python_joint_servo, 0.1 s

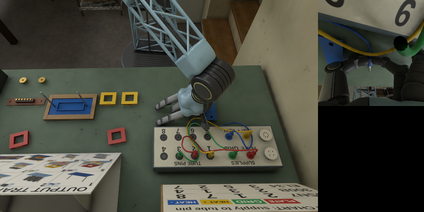R joints 7 87 55 68 113 -72 -55, 771 248 5, -19 -14 -97, 32 -95 7, 6, tips 0 -18 156, 30 115 165, 0 11 159, -30 107 170. Torso joints 703. Camera 1130 192 678, -48 -7 -88, -12 99 -2
arm.servo_j([0.118, 1.514, 0.964, 1.188, 1.964, -1.263, -0.953])
arm.gripper.move(0.006)
arm.move_thumb(0.000, -0.018, 0.156)
arm.move_index(0.030, 0.115, 0.165)
arm.move_middle(0.000, 0.011, 0.159)
arm.move_ring(-0.030, 0.107, 0.170)
torso.move(0.703)

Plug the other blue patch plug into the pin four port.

arm.servo_j([0.122, 1.512, 0.969, 1.189, 1.969, -1.266, -0.959])
arm.gripper.move(0.000)
arm.move_thumb(0.000, -0.002, 0.147)
arm.move_index(0.030, 0.107, 0.170)
arm.move_middle(0.000, -0.016, 0.140)
arm.move_ring(-0.030, 0.099, 0.175)
